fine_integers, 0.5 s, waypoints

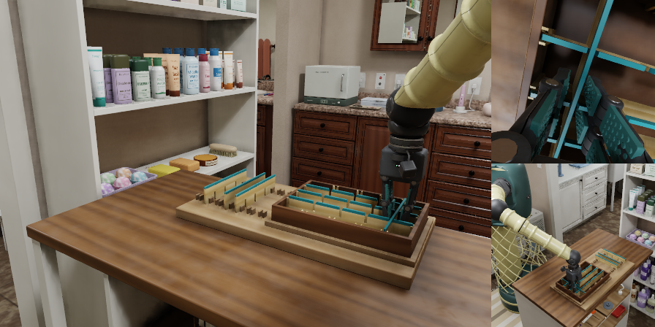R 775 -612 64, 0 -1 -100, 41 91 -1, 19. Base. Camera -4 -404 396, 95 14 -28, 15 -99 1
77492,-61203,6436,-6626,-30700,122,1899,0,0,0

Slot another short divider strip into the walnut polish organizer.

77990,-59167,12259,-6623,-30701,117,1900,-2,0,0
